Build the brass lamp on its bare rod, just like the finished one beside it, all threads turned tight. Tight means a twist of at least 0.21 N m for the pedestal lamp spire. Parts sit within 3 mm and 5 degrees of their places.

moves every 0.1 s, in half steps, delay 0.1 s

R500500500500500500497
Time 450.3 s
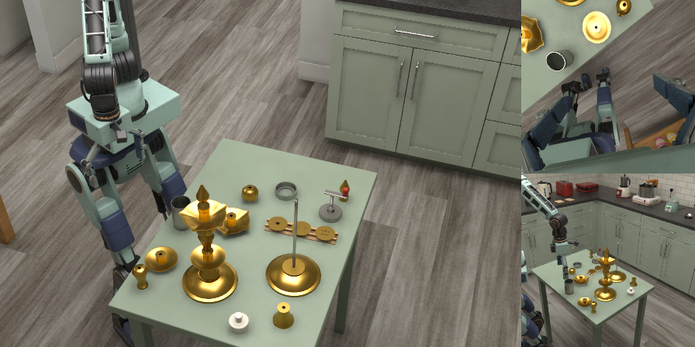C542 R410775561499600499433499426138e401655633

R515492492500502498500
R534480481499504496492
R558470469497504495500
R574460459494506493494
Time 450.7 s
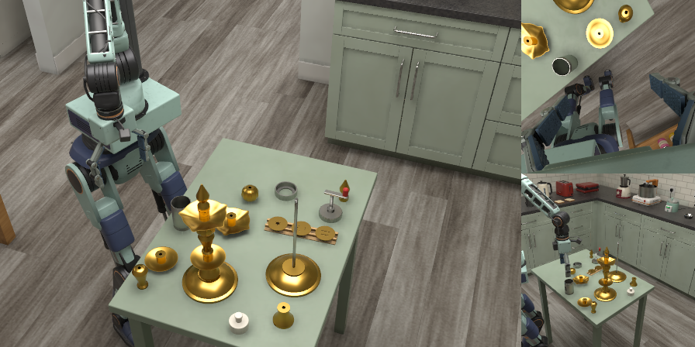C542 R417771558502600498431500427130e402655633

R583454452494508493500
R585454452494508493494
R585456454492508494500
R585454454492508492495
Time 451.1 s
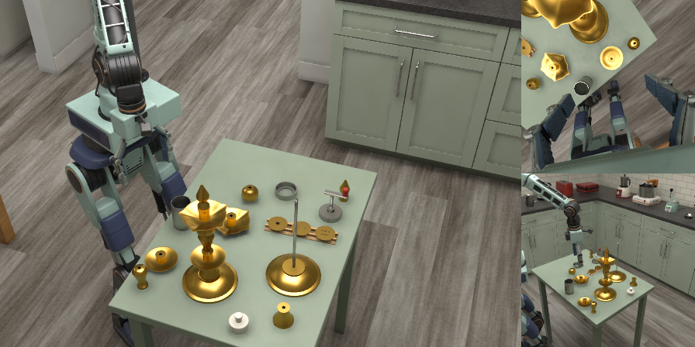C542 R436761547506600493427499432119e407656629

R583454452492508492500
R582454451492508492495
R585454452492508494500
R585454454492508494494
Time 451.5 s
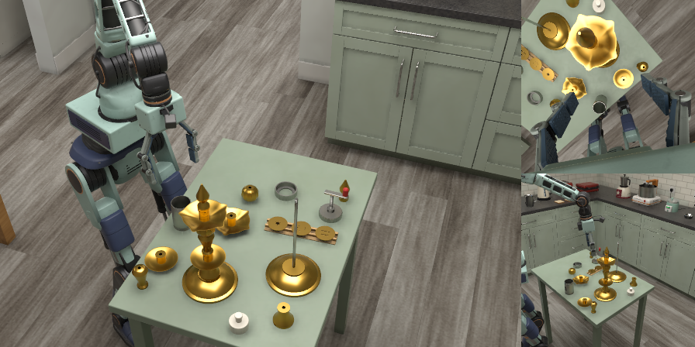C542 R454751537510599487423500437110e412658623

R585456454492508492500
R585456452492508492493
R587460451490508494500
R590470449490510492491
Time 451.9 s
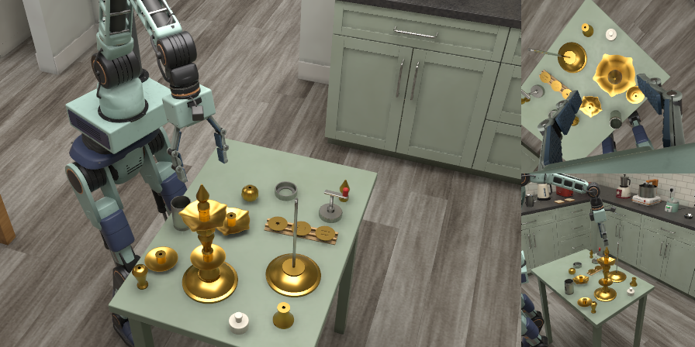C542 R473741526514597480419500442098e421661616

R592490448487512491500
R588510447487512491490
R581536453486512493500
R570562458485512491492
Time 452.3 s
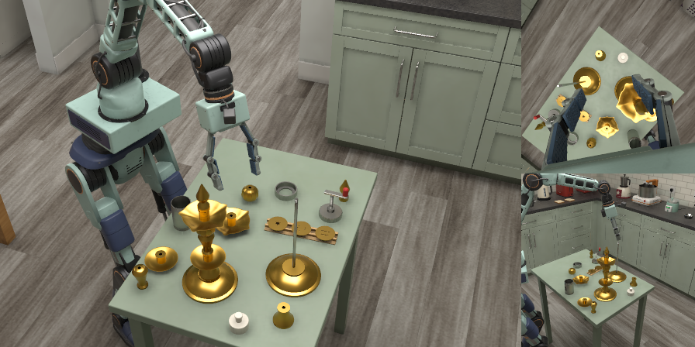C542 R493743515517594471414500450082e432668608

R558582467485512491500
R539594476486512493494
R529600483488510495500
R521606486490508494494
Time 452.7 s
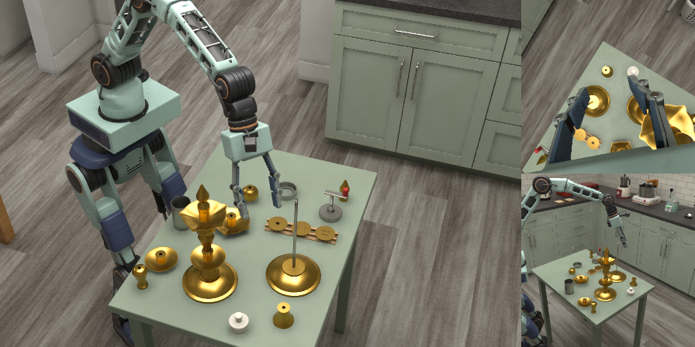C542 R503762510518590461410500457071e441674605

R515608486491508496500
R514606488489508497495
R514606490489508497500
R514608490489508497495
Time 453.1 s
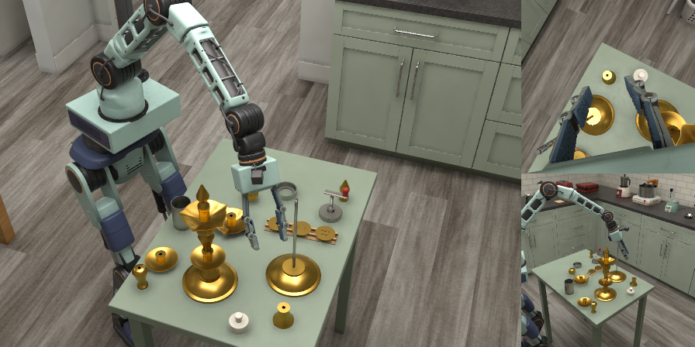C542 R507785507518587454407500463060e451682602

R516606490491508496500
R514606490491508496497
R512592491491508498500
R511570493493506498500
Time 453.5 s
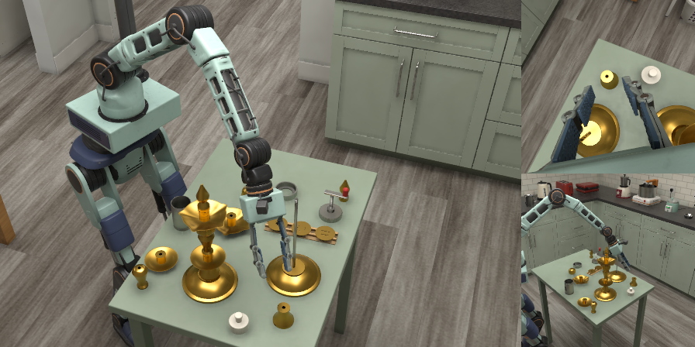C542 R511807505517583447405500468052e463695601

R505542497
R500516498498502499500
R500502500
hold
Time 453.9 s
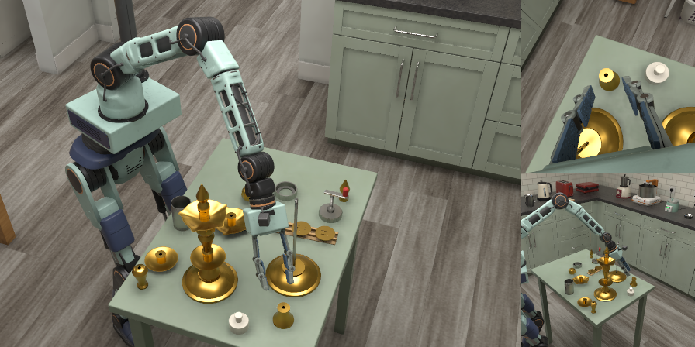C542 R512813504518582445405500470052e466699601

hold
hold
R506518484
R513538468
R513552462
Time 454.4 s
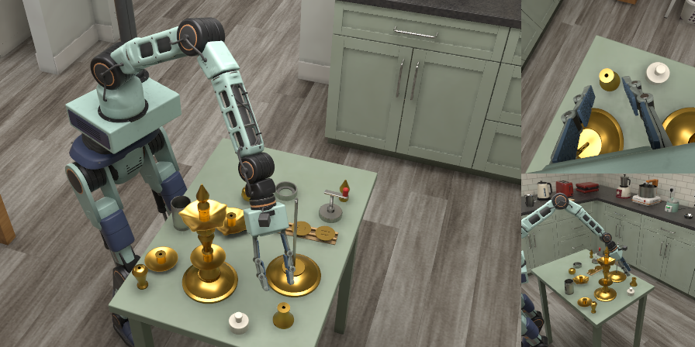C542 R513815502517582445405500470052e467704598

R513552462
R511546468
R508538473
R505520486
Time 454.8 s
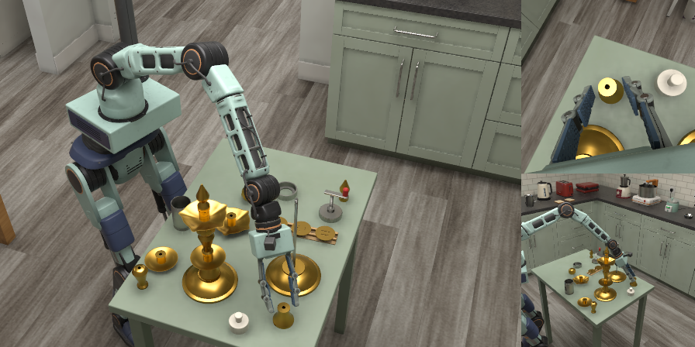C542 R516826494517582446405500470052e469716591

hold
hold
hold
hold
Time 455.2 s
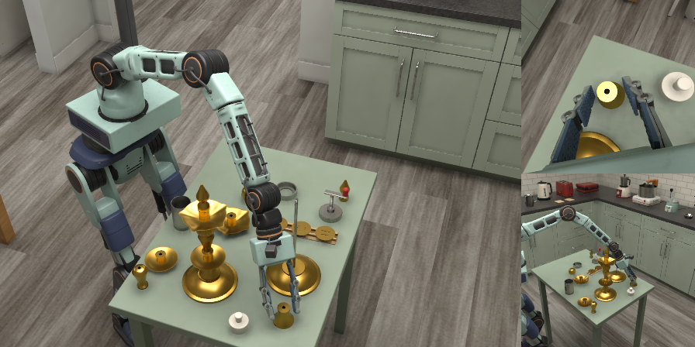C542 R516828493518582445405500470052e469716591

R500500500500500500460
R500500500500500500460
R500500500500500500460
R500500500500500500460
R500500500500500500467
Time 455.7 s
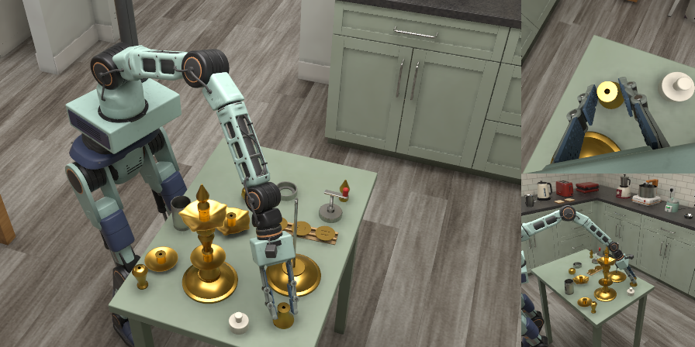C542 R516828493518582445405500470029e469716591

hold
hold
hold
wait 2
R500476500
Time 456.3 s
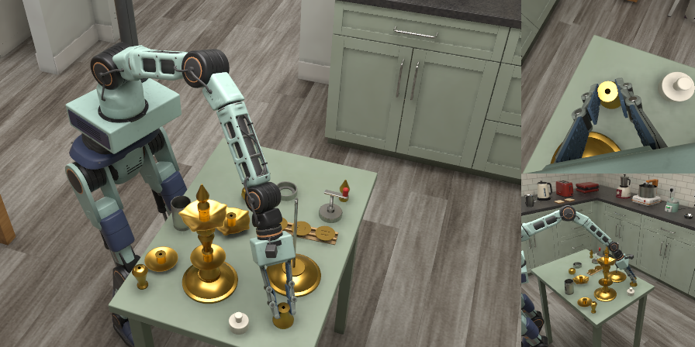C542 R516828493517582445405500470029e469716591

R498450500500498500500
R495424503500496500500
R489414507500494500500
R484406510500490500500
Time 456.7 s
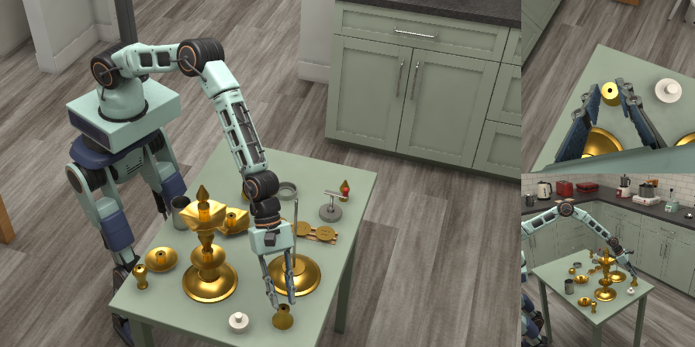C542 R515813494519582446406500467030e464705593

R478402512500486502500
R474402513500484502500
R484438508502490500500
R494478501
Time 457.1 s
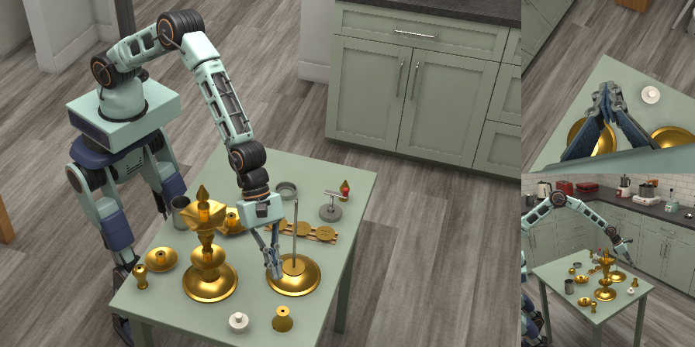C542 R510794496524582447409500458000e453690594

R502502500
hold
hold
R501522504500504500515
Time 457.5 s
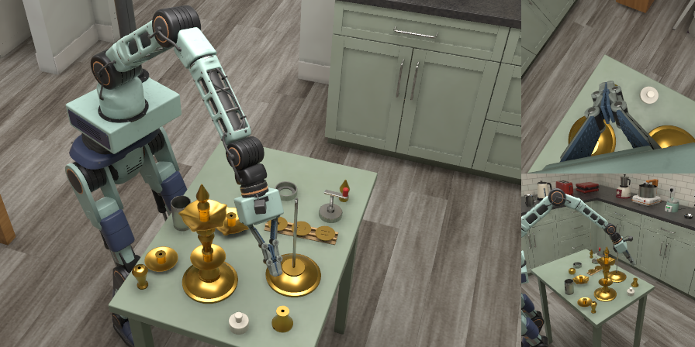C542 R510794496524582448409500458000e453690594

R504546507500508500539
R507570511500512500500
R507576511500514500540
R505568511498512500531
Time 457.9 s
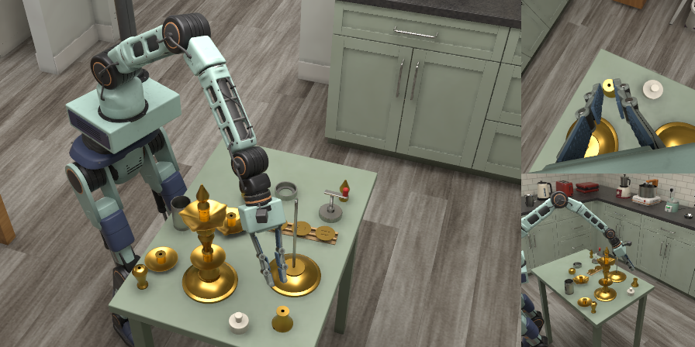C542 R512808498520582447406501466035e461697596

R504548507498508500500
R501526504
R500506500500502500500
hold
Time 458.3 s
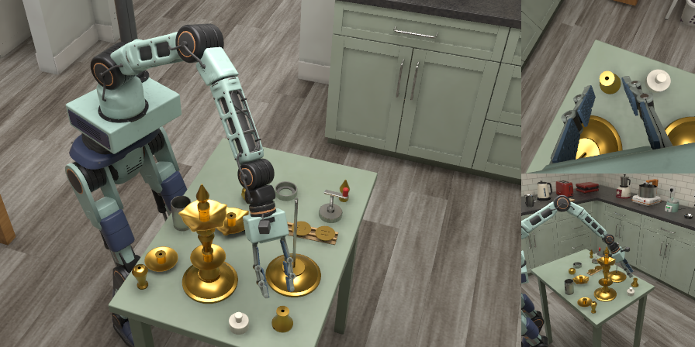C542 R512814499518582445405500469052e466702597

hold
R505518488
R509538477
R509550471
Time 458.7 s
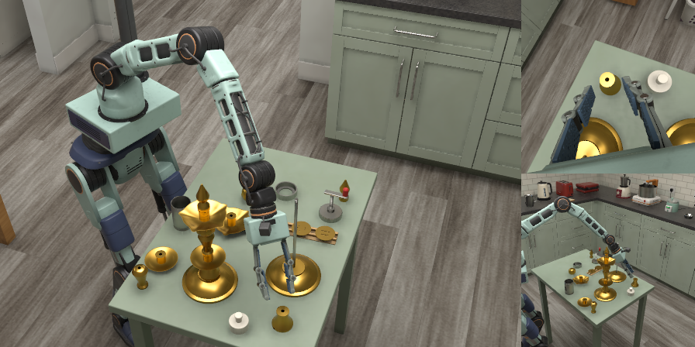C542 R513818497517582445405500470052e467706595

R509546469
R508538475
R507532480
R505518488
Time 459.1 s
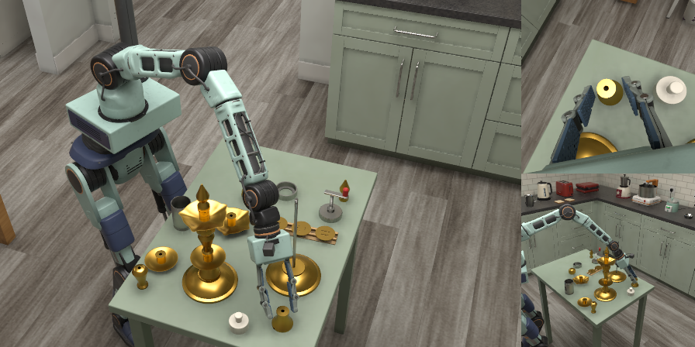C542 R515827491517582445405500470052e468716590

hold
hold
hold
R500500500500500500460
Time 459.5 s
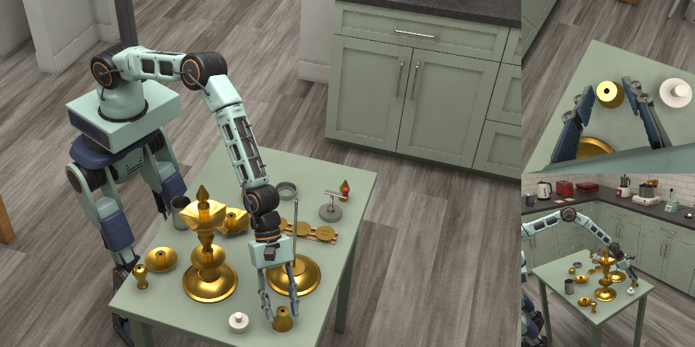C542 R515828491518582445405500470052e468717589

R500500500500500500460
R500500500500500500460
R500500500500500500460
hold
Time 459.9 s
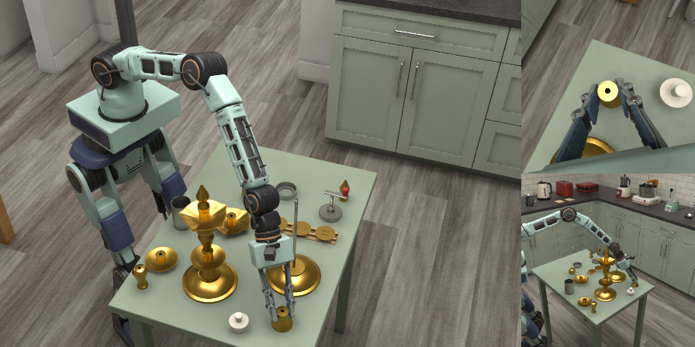C542 R515828491518582445405500470031e468717589

hold
hold
hold
R498476500
R499452502
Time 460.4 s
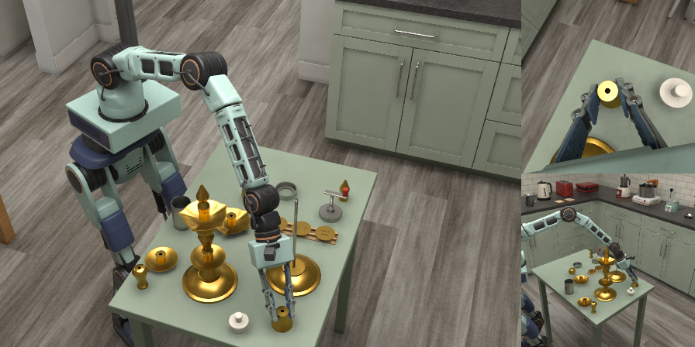C542 R515826491517582445405500470031e467716590

R498426507500496500500
R493418514500494500500
R486408520500490500500
R484404529500486500500
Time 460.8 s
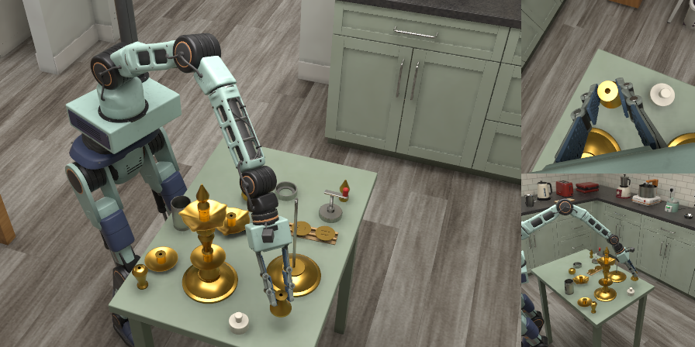C542 R513809494520582446406500465031e462701593

R483402531500484500500
R484402533502484500500
R482402533502484500500
R484402533500484500500
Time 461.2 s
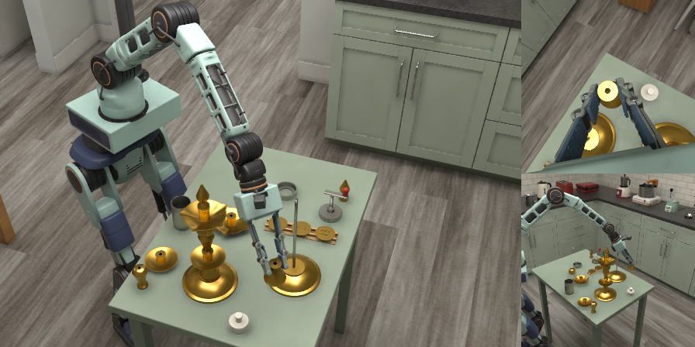C542 R509788501527582449411500454031e448683597

R486402534500484500500
R491404537500484500500
R498406542502482500500
R508404548502480500500
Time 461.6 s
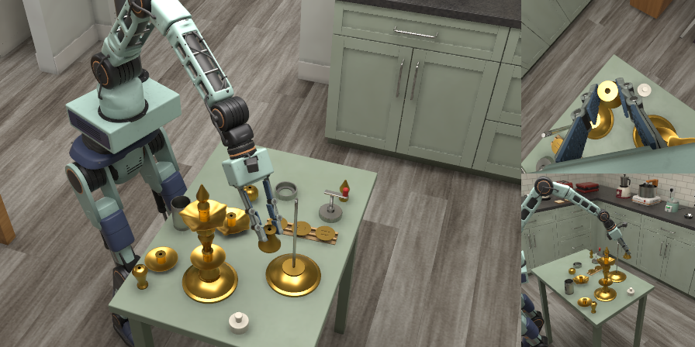C542 R507767509533582453418500443031e435671604

R519412553500480500500
R533422558500480500500
R549438562500480500500
R559452562500482500500
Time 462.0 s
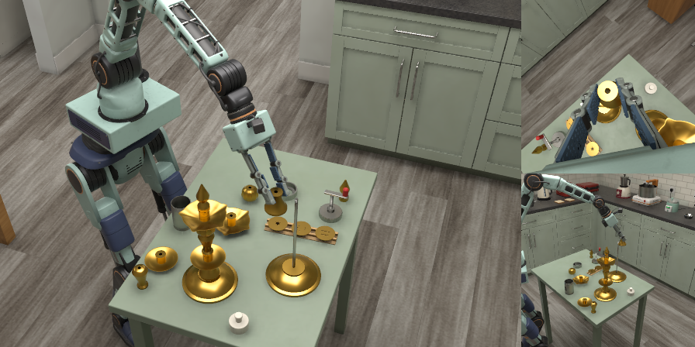C542 R513750521539582458427500432031e429665611

R556470552500486500500
R544484536500490500500
R523494519
hold
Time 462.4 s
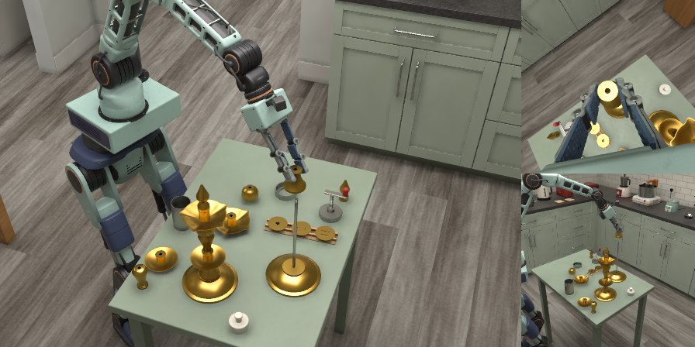C542 R523746530542582461432500426031e430665613

hold
R500500500
hold
hold
R502516500
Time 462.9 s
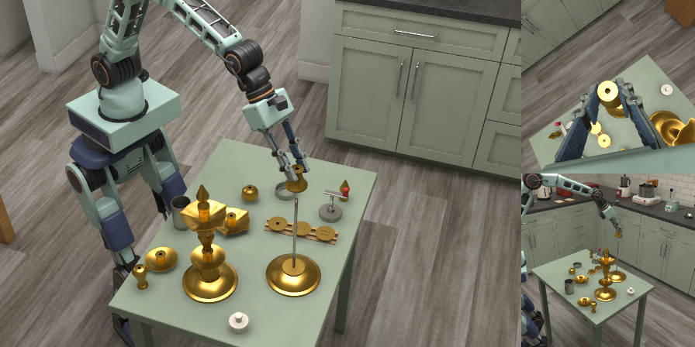C542 R523746530542582461432500426031e430665613

R501536498
R501546498
R500540500
R500528500
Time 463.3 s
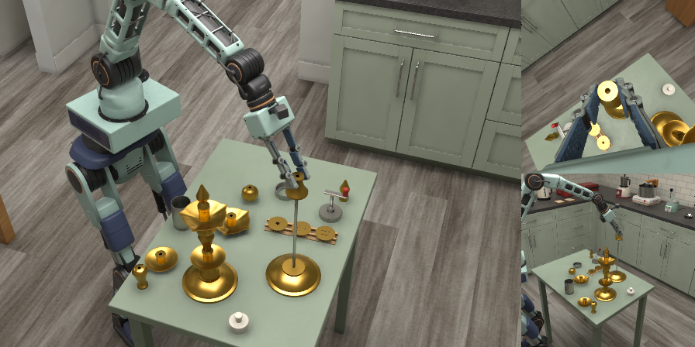C542 R523754529542582461432500426031e433667611

R500518500
R500514500
R498512500
hold
